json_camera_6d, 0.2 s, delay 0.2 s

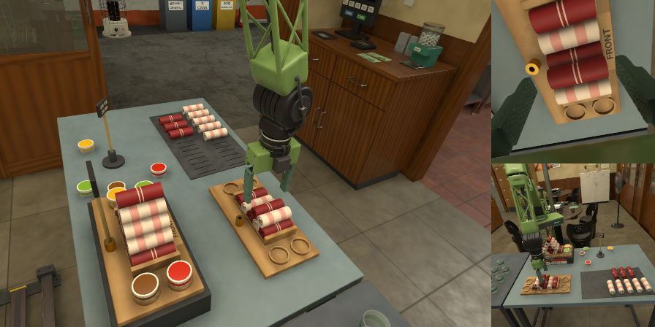R 50 68 747, -9 79 60, 88 -22 42, 93. Base. Camera 595, 9 -80 -60
{"arm": {"position": [0.050, 0.068, 0.747], "rotation": [-0.466, -0.568, 0.678, 0.880, -0.219, 0.422], "gripper": 0.093}, "base": [0.000, 0.000, 0.000]}

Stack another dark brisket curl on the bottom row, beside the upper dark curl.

{"arm": {"position": [-0.005, 0.012, 0.798], "rotation": [-0.475, -0.565, 0.675, 0.875, -0.223, 0.429], "gripper": 0.093}, "base": [0.000, 0.000, 0.000]}
